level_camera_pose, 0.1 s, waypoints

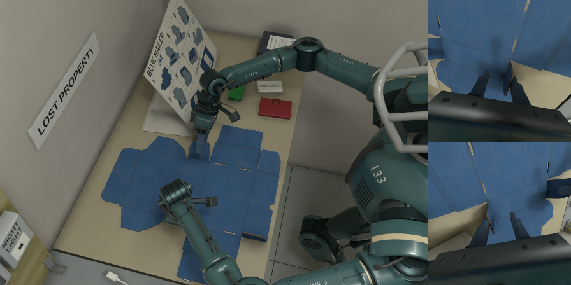R -39 1075 789, -17 92 -36, -23 -40 -89, 45. L -91 1087 573, -1 95 30, -23 29 -93, 44. Base. Camera 1150, 0 80 60, 100 0 0
R490769447483592464477460411045 L477772393499595530477529407044 B500500500

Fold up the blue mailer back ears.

R489769444490591460478459412044 L478776396503598518476518405044
